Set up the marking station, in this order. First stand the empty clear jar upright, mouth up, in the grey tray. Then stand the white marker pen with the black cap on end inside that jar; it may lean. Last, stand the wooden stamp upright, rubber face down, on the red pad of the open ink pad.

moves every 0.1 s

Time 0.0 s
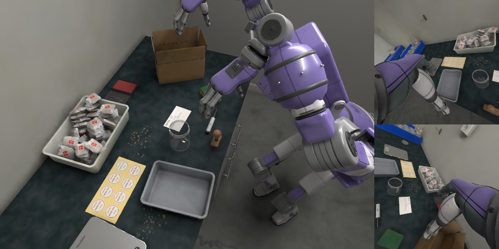C553 R503635464500600500410500457096t515488623i521606624m504606625r487607622e570638501 L520632371500600500590500543096t515512623i521394624m504394625r487393622e576626328

hold
R500501500 L500499500
Re500500502 L501496500e501496501
Re500498504 L501492501e502492501
Re500497506 L501488501e503487501
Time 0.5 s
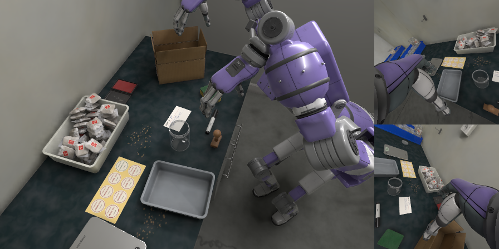C553 R503635464500600500410500457096t515488623i521606624m504606625r487607622e570638502 L521630371500600500590500543096t515512623i521394624m504394625r487393622e577624329

R500501500e500497508 L501486500e503485501
Re500496508 L500483500e504482501
Re499496509 L500481500e504481502
Re498497509 L500480500e504479502
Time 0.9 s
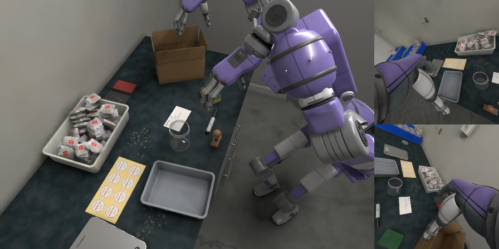C553 R503635464500600500410500457096t515488623i521606624m504606625r487607622e570636505 L521623371500600500590500543096t515512623i521394624m504394625r487393622e579617330

Re498497508 L500479500e504479502
Re497498507 L499479500e504479502
Re496499506 L499480500e504480502
R500500500e496500505 L499482500e503482501
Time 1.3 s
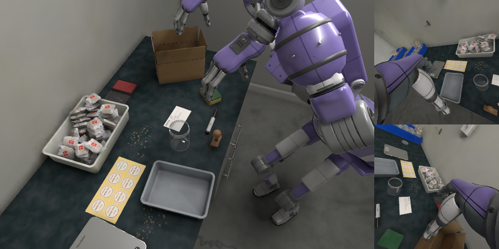C553 R503635464500600500410500457096t515488623i521606624m504606625r487607622e568636509 L521614371500600500590500543096t515512623i521394624m504394625r487393622e580608331

Re495501504 L499484499e503484501
Re495502503 L500485499e503485502
R500500500e495502502 L500489500e502489501
R500499500e497501501 L499492500e501492501
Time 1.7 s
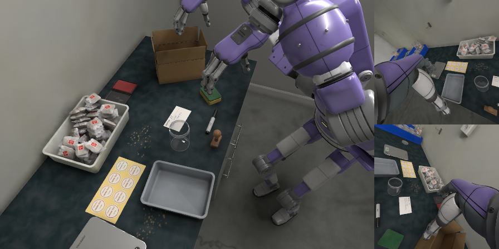C553 R503635464500600500410500457096t515488623i521606624m504606625r487607622e566636510 L521608371500600500590500543096t515512623i521394624m504394625r487393622e581602331

Re498499500 L499496500
hold
hold
hold
L500499500
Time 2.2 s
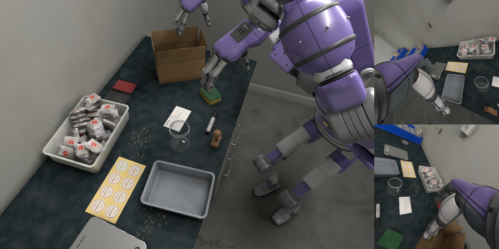C553 R503635464500600500410500457096t515488623i521606624m504606625r487607622e566636510 L520607371500600500590500543096t515512623i521394624m504394625r487393622e581601332

L500498500
L500497500
R500500500e497503500 L500496500e502495500
Re495504500 L500495500e502493500
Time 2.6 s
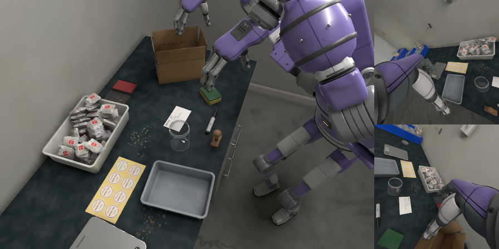C553 R503634464500600500410500457096t515488623i521606624m504606625r487607622e566637510 L520606371500600500590500543096t515512623i521394624m504394625r487393622e582600332

L501494500e502493499
R500501500 L501495500e502494500
Re493506499 L500493500e502492501
L500492500e502492501
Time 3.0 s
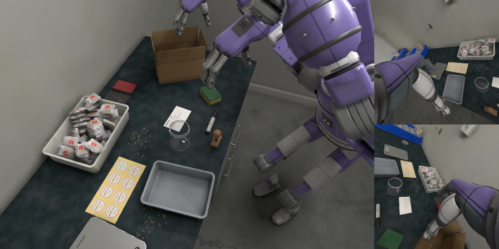C553 R503635464500600500410500457096t515488623i521606624m504606625r487607622e563639510 L521603371500600500590500543096t515512623i521394624m504394625r487393622e583597332

Re506493503 L500491500e502491501
Re512488505 L500492500e502491501
Re514485505 L500490500e502490501
Re513485505 L500490500e502490501
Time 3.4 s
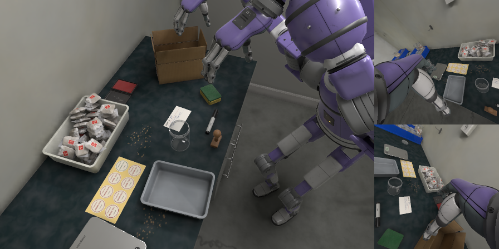C553 R503635464500600500410500457096t515488623i521606624m504606625r487607622e567635511 L521599371500600500590500543096t515512623i521394624m504394625r487393622e583593333

Re513485504 L500490500e502489501
Re512486504 L500489500e502489501
Re511486504 L500488500e502488502
Re510487503 L500489500e502489502
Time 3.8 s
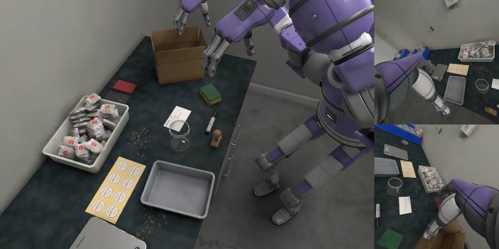C553 R503635464500600500410500457096t515488623i521606624m504606625r487607622e572629513 L521595371500600500590500543096t515512623i521394624m504394625r487393622e584588333

Re509487503 L500489500e502488502
Re508487503 L500489500e502488501
Re508487503 L500488500e502488501
R500500500e508487502 L500488500e502488502
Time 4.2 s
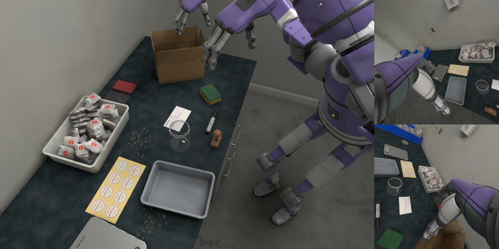C553 R503635464500600500410500457096t515488623i521606624m504606625r487607622e575624514 L521590371500600500590500543096t515512623i521394624m504394625r487393622e585583334

Re507488502 L500489500e502489502
Re506489502 L500489500e502489502
Re506489502 L500489500e502489501
Re505489502 L500489500e502489501
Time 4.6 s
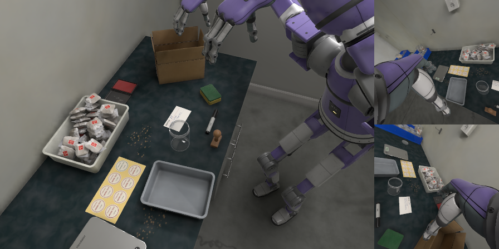C553 R503635464500600500410500457096t515488623i521606624m504606625r487607622e578619515 L521585371500600500590500543096t515512623i521394624m504394625r487393622e586579335

Re505490502 L500490500e502490501
Re504491501 L500491500e502491501
Re504492501 L500492500e501491501
L500492500e501492501
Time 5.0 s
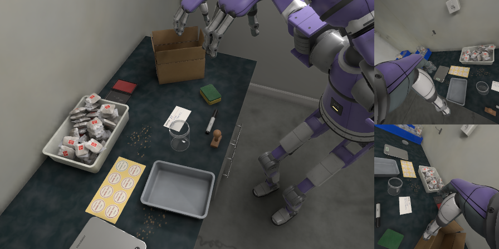C553 R503635464500600500410500457096t515488623i521606624m504606625r487607622e580615516 L521582371500600500590500543096t515512623i521394624m504394625r487393622e587575335

L500493500e501493501
L500494500e501494501
R500499500 L500495500e501494501
L499496500e501495501
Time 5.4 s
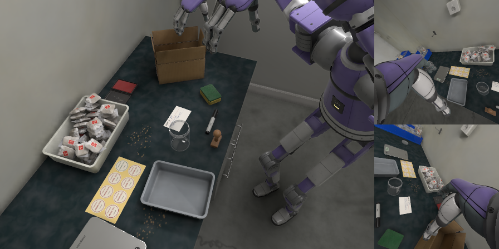C553 R503635464500600500410500457096t515488623i521606624m504606625r487607622e581613516 L521579371500600500590500543096t515512623i521394624m504394625r487393622e587572335

L499497500e501496501
L500497500e501497500
hold
hold
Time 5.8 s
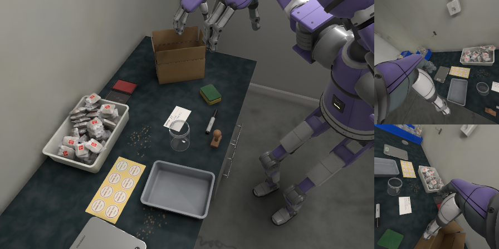C553 R503635464500600500410500457096t515488623i521606624m504606625r487607622e581612516 L520579371500600500590500543096t515512623i521394624m504394625r487393622e587571335

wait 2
Rm500498500
Ri498500500m500481499r500489501
Ri496500500m500456485r500458494
Ri495500500m502446462r502437467
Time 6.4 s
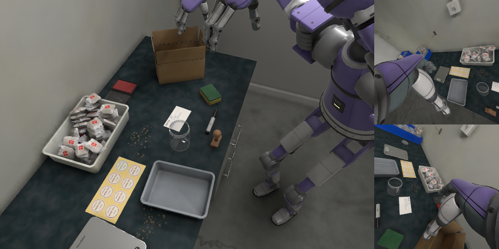C553 R503635464500600500410500457085t515488623i518605624m504570616r487575619e581612516 L520579371500600500590500543096t515512623i521394624m504394625r487393622e587571335

Rm502461457r503451448
Ri498500500m502484471r502480459
Rr501497481
Rm500499494r500499493
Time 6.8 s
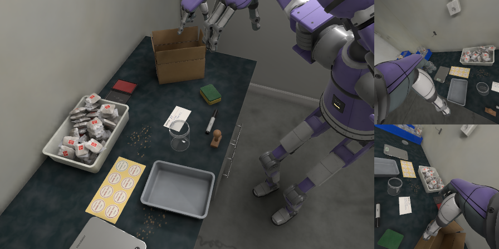C553 R503635464500600500410500457072t515488623i515605624m506543579r490539571e581612516 L520578371500600500590500543096t515512623i521394624m504394625r487393622e587571335

Rm500500495r500500495
R499503497500499500500
R498507491500497500500r500501498
R496515481500494500500
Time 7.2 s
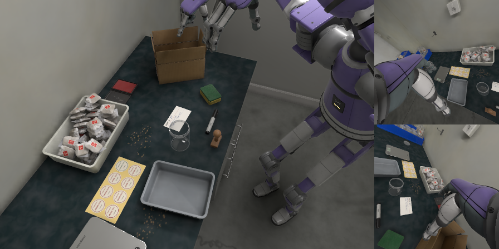C553 R503636461500600500411500455072t515488623i515606624m506544574r490540566e580612516 L520578371500600500590500543096t515512623i521394624m504394625r487393622e587571335

R494524470500491500500
R492531461500489500500
R491534457500488500500
R491534458500487500500
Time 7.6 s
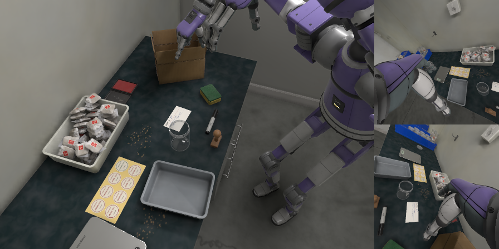C553 R499649445501600500419501441072t515488623i515606624m506544574r490540566e570617513 L520578371500600500590500543096t515512623i521394624m504394625r487393622e587571336

R491534458500487500500
R491534457499487501500
R491535456499487500500
R491534458500487500500
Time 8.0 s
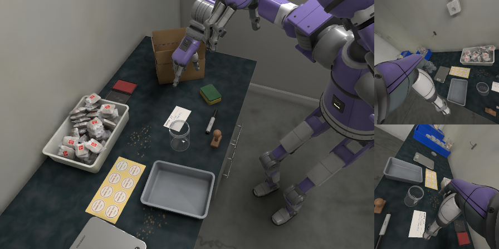C553 R495664427501600500432500427072t515488623i515606624m506544574r490540566e556626506 L520578371500600500590500543096t515512623i521394624m504394625r487393622e587571335

R491535457500487500500
R491535458500487501500
R491534457500487501500e475525471
R492532459500488501500
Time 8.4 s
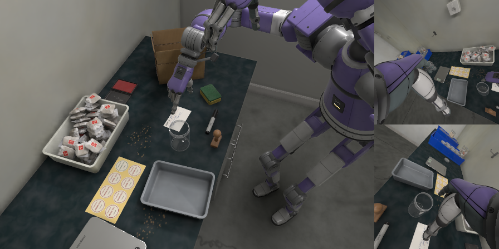C553 R491678409500600500447501415072t515488623i515606624m506544574r490540566e544638494 L520578371500600500590500543096t515512623i521394624m504394625r487393622e587571335

R492531460499488500500
R493526468499491500500
R495518478500494501500
R498510488500497501500
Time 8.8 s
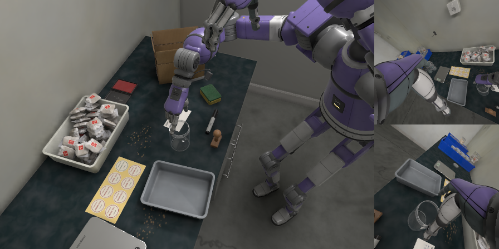C553 R489688398500600500458500409072t515488623i515606624m506544574r490540566e537646483 L520578371500600500590500543096t515512623i521394624m504394625r487393622e587571335

hold
hold
R499500500500500500500
hold
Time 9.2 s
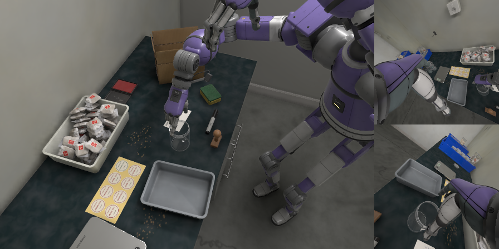C553 R489688397500600500458500409072t515488623i515606624m506544574r490540566e537647482 L520578371500600500590500543096t515512623i521394624m504394625r487393622e587571335

hold
R501503501
R501510501
R500518501
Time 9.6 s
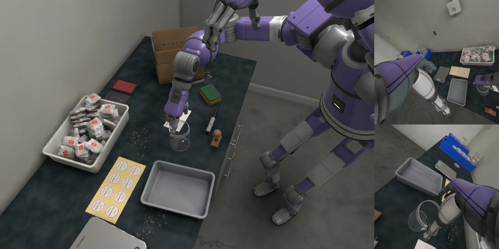C553 R489691397500600500458500409072t515488623i515606624m506544574r490540566e537647482 L520578371500600500590500543096t515512623i521394624m504394625r487393622e587571335

R500523501
R500523501
R500519500
R500512500
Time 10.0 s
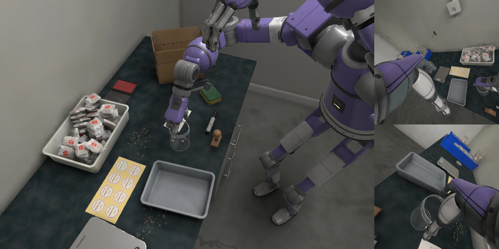C553 R489700397500600500458500409072t515488623i515606624m506544574r490540566e538651482 L520578371500600500590500543096t515512623i521394624m504394625r487393622e587571335

R500505500
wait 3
Rt500505501i500496501
hold
Rt500505501i500495501
Rt500507501i500492501
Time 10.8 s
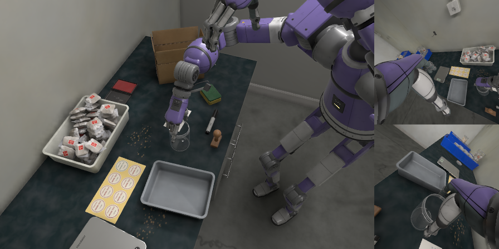C553 R489700397500600500458500409063t515493624i515600625m506544574r490540566e538651482 L520578371500600500590500543096t515512623i521394624m504394625r487393622e587571335

Rt500506500
Rt500505500i500495500
Rt500504500i500496500
Rt500505500i500496500
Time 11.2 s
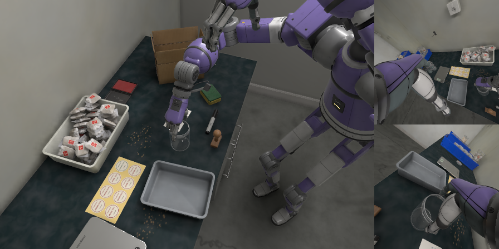C553 R489700397500600500458500409053t515500624i515592625m506544574r490540566e538651482 L520578371500600500590500543096t515512623i521394624m504394625r487393622e587571335

Rt499500500i499500500
Rt500505501i500495501m500500499
Rt500510501i500489501m500500497r500500497
Rt501514501i501486501
Rm500500497r500500497
Rm500500497r500500497
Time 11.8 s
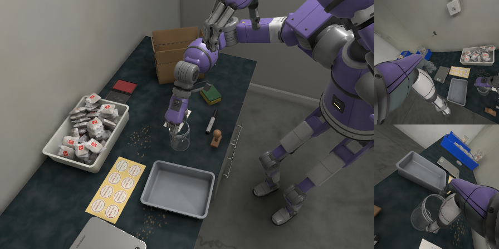C553 R489700397500600500458500409050t515502625i515590626m506544571r490540563e538651482 L520578371500600500590500543096t515512623i521394624m504394625r487393622e587571335

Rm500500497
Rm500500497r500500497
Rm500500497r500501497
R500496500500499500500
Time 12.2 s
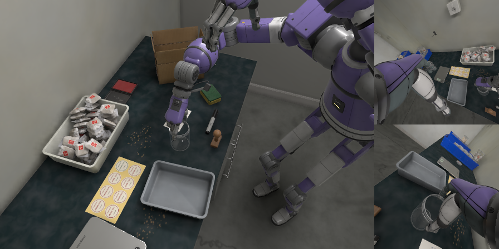C553 R489700397500600500458500409050t515502625i515590626m506544567r490540559e538651482 L520578371500600500590500543096t515512623i521394624m504394625r487393622e587571335

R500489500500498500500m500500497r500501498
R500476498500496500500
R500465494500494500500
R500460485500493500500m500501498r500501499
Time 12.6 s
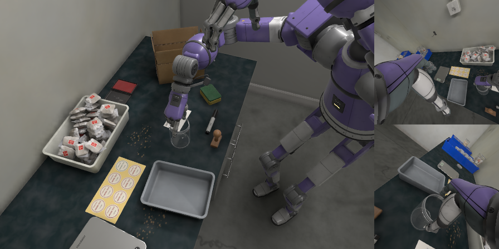C553 R489692396500600500463500407050t515502625i515590626m506544564r490541557e537648481 L520578371500600500590500543096t515512623i521394624m504394625r487393622e587571335

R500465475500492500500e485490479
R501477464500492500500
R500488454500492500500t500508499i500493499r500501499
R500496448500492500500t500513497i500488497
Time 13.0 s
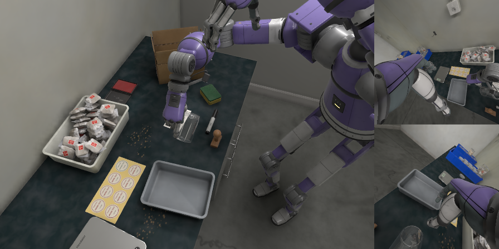C553 R489681383500600500474500404031t516515625i516577626m506545563r490543556e530646469 L520578371500600500590500543096t515512623i521394624m504394625r487393622e587570335

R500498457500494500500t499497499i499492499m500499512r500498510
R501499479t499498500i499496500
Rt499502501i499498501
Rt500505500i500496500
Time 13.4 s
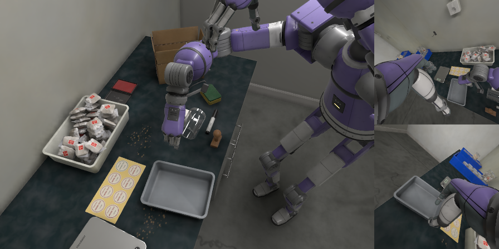C553 R489680372500600500479500402023t515518625i515569626m506543574r490541566e527647459 L520578371500600500590500543096t515512623i521394624m504394625r487393622e587570335

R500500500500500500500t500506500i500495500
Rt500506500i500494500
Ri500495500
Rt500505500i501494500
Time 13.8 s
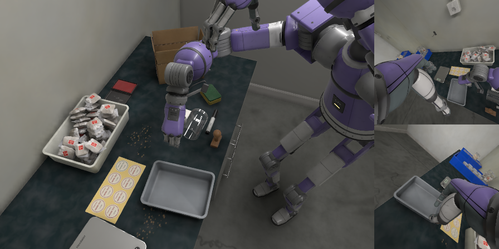C553 R489680371500600500479500402012t515526625i515563626m506544574r490541566e527647458 L520578371500600500590500543096t515512623i521394624m504394625r487393622e587570335

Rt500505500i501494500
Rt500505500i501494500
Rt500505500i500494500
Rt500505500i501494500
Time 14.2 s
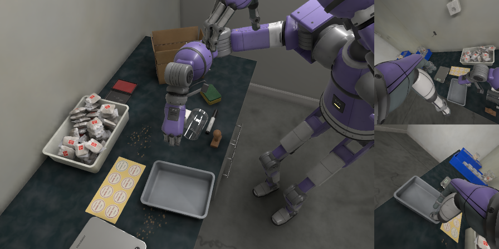C553 R489680371500600500479500402003t515532625i516556626m506544574r490541566e527647458 L520578371500600500590500543096t515512623i521394624m504394625r487393622e587570335

Rt500506500
hold
Rt499498501i499506501m500500504r500499501
Rt499481502i499523503m499504521r500498513
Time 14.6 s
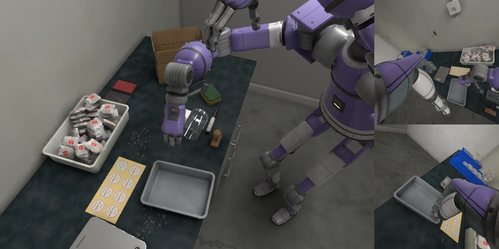C553 R489680372500600500479500402000t515536625i517553626m506544576r490540566e527647459 L520578371500600500590500543096t515512623i521394624m504394625r487393622e587570335

Rt500467501i502543501m498526542r499510539
Rt501464499i503545498m498551543r497547553
Rt501469496i502528497m499550526r498564538
Ri503514497m500532507r499553512
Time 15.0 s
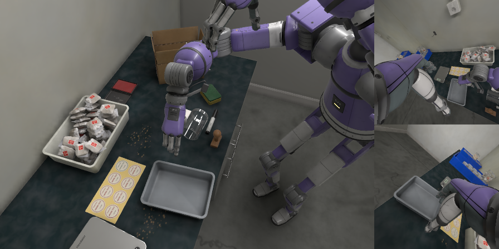C553 R489680372500600500479500402082t515496625i519598626m504589625r488581623e527647459 L520578371500600500590500543096t515512623i521394624m504394625r487393622e587570335

Ri502508498m500517500r500520499
Rr500508498
hold
R500500502499502500500
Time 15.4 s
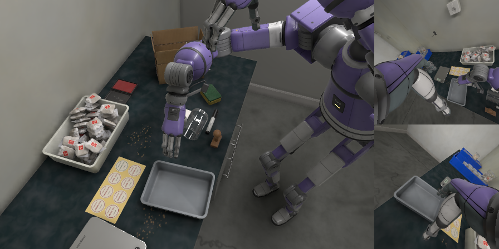C553 R489680372500600500479500402096t515488623i521604625m504606625r487605621e527647459 L520578371500600500590500543096t515512623i521394624m504394625r487393622e587570335

R501501504498504499500
R503502509496508498500
R504502514494513497500
R505503517493516496500
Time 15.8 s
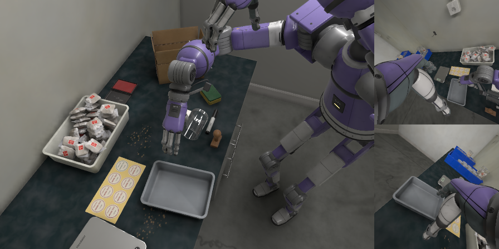C553 R490681375502600495468496405096t515488623i521604625m504606625r487606621e529649465 L520578371500600500590500543096t515512623i521394624m504394625r487393622e587570335

R505504518492517496500
R505504518491517496500
R506504519491517496500
R506504519492517496500
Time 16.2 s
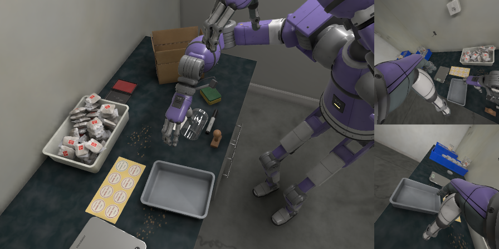C553 R492682382505598482445487417096t516488623i521604625m504606625r487606621e535651477 L520578371500600500590500543096t515512623i521394624m504394625r487393622e587570335

R506504519492517495500
R506504518492517495500
R506504518492517496500
R506504518492517496500
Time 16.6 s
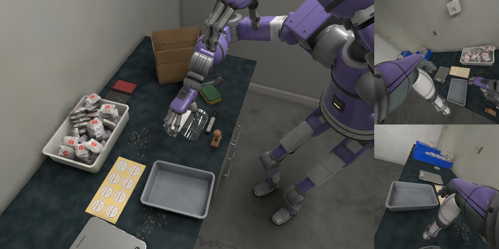C553 R495684389505595469426482435096t515488623i521604625m504606625r487606621e542650488 L520578371500600500590500543096t515512623i521394624m504394625r487393622e587570335

R507504518492518496500
R507504518492518496500
R506504518491518496500
R506505519491517495500
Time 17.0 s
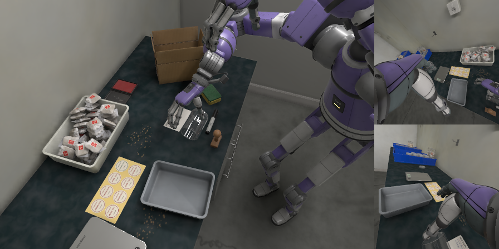C553 R498685396500590457411480459096t516488623i521604625m504606625r487606621e550648496 L520578371500600500590500543096t515512623i521394624m504394625r487393622e587570335

R507505518492517495500
R507505518492518495500e513489515
R507504518492518496500
R507504518492517496500
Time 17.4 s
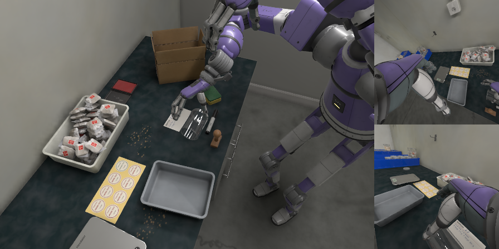C553 R500687403493585447403483485096t516488623i521604625m504606625r487606621e556644503 L520578371500600500590500543096t515512623i521394624m504394625r487393622e587571335

R507504517492517496500
R507505517491518496500
R507505518491518495500
R507506518491518495500
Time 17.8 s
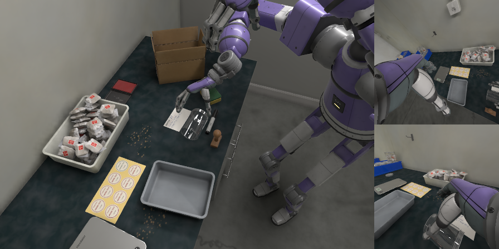C553 R503689411484578440401488511096t515488623i521604625m504606625r487606621e560640507 L520578371500600500590500543096t515512623i521394624m504394625r487393622e587571335

R507506517492517496500
R507509516492517496500
R506511516492516496500
R505513513494513497500
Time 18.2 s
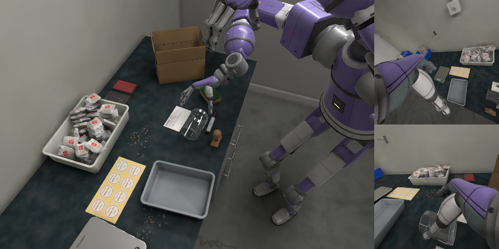C553 R505692417473572436407497536096t515488623i521604625m504606625r487606621e561638508 L520578371500600500590500543096t515512623i521394624m504394625r487393622e587571335

R504512508497508498500
R502509503498504499500
R501505501
hold
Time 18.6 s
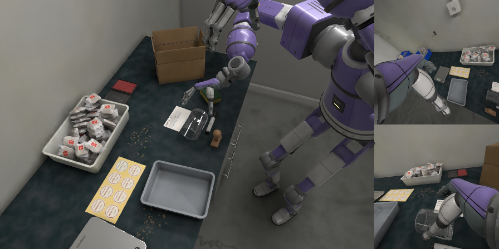C553 R506695420469570436410500543096t516488623i521604625m504606625r487606621e562640508 L520578371500600500590500543096t515512623i521394624m504394625r487393622e587571335

R500500500
hold
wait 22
R500507500
R500515500
